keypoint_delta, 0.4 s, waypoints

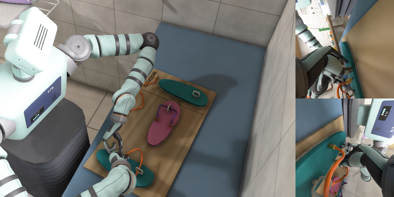R -53 1012 536, 48 68 55, -77 3 63, 0, tips 13 36 106, 14 48 106, 5 37 58. L -93 1038 568, 37 64 -68, 88 0 48, 9, tips 13 -24 104, 13 -54 106, 5 -36 63. Base. Camera 1874, 2 78 63, 100 -3 0

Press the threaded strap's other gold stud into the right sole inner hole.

R503498500494505500494504500t500513496i501490496m500500500 L501500499495501499503501503t500500500i500500500m500500500
